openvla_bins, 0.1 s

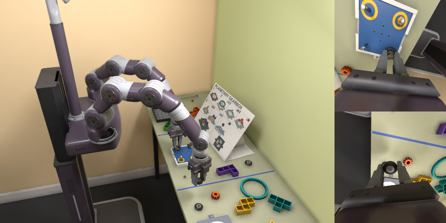R 141 307 1252, 1 85 53, 82 -31 47, 38. L 55 186 1568, 1 85 53, -94 19 -28, 20. Base. Camera 1040, -2 -85 -52

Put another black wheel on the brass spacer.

128 128 128 128 128 128 99 128 128 128 128 124 126 54 128 128 128
